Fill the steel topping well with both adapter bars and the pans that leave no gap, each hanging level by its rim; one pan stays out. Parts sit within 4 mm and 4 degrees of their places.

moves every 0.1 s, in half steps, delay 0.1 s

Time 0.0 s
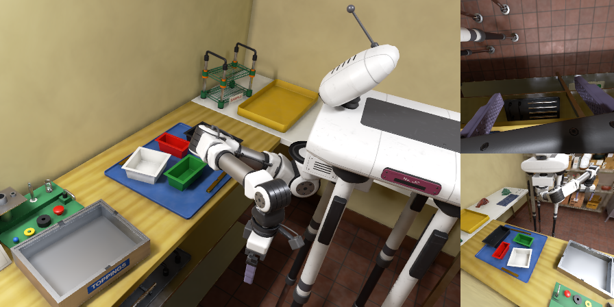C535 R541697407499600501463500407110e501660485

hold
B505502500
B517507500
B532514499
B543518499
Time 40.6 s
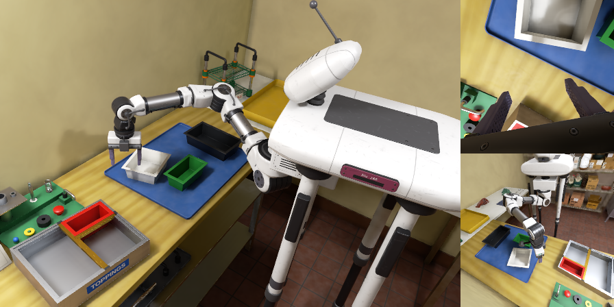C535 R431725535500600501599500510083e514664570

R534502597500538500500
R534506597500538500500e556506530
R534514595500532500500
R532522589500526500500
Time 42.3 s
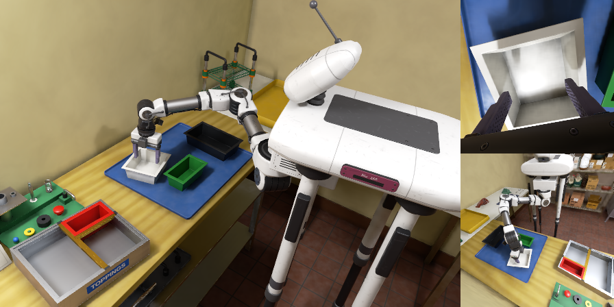C535 R441749564500600500597500477083e529676581

R500534500
R500516500500500500518
R500506502
R500504502
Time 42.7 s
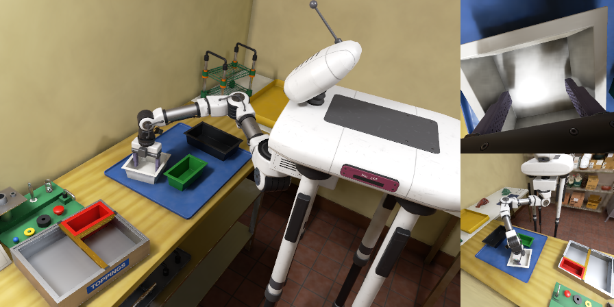C535 R441755564500600500597500477083e528679582

R500502500
hold
hold
hold
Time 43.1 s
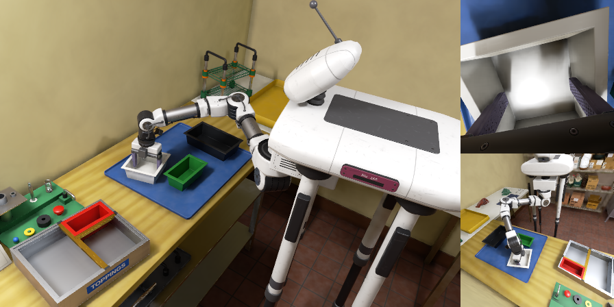C535 R441756564500600500597500477096e528679582

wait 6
R500478500
R502454500
R502426500
R501408496
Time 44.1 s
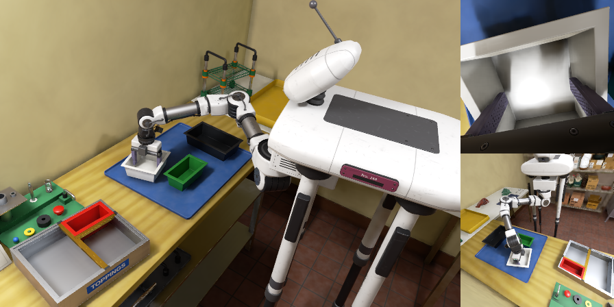C535 R441750564500600500597500477096e529675581

R498398484500498500500
R496402464500492500500
R496422435500484500500
R494446411500476500500e476482485
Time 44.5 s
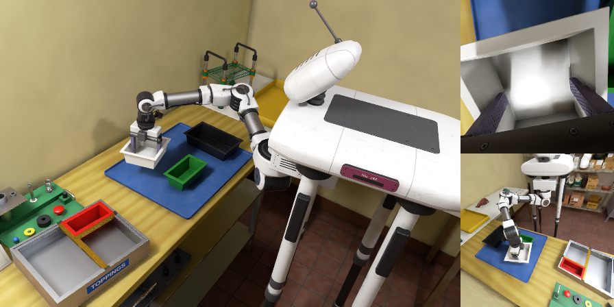C535 R441730559500600500598500480096e529665578

R493472397500468500500e463516492
R490488392500464500500e452524488
R490498390500464500500e449514481
R491500387500464500500
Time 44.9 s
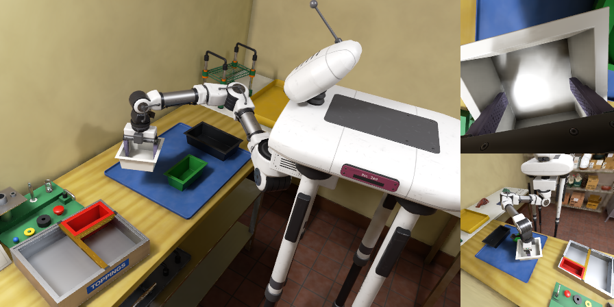C535 R439724538500600501600500503096e520667575

R493500387500464500500
R492500389500464500500
R492498389500464500500
R492500389498464500500
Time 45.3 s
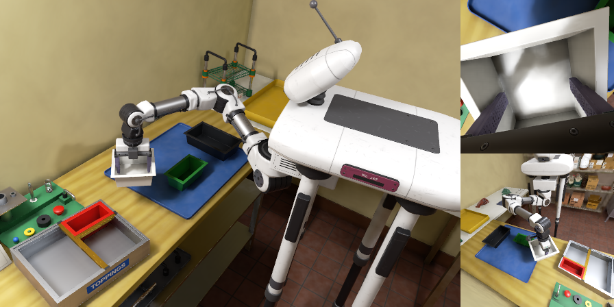C535 R437725515500600501596500528096e508667568

R492500389498464500500
R492500389500464500500
R492498389500464500500e435508439
R492498389500464500500
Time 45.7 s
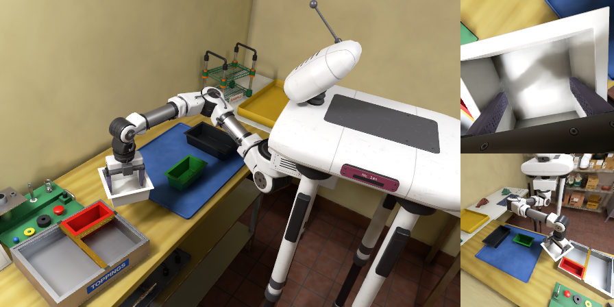C535 R436725492500600501585500552096e495667557

R492502389498466500500
R492506389500466500500
R492514393500470500500
R493524403500478500500
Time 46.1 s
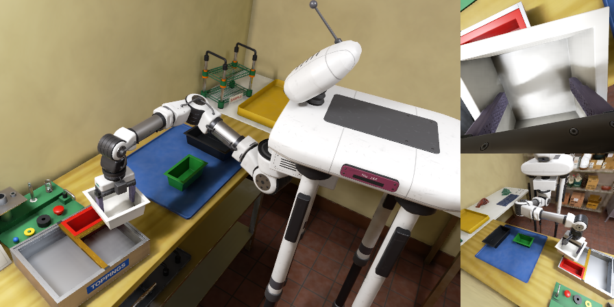C535 R434725469500600501569499572096e483669541

R495532431498488500500
R498534462498494500500
R499522486
hold
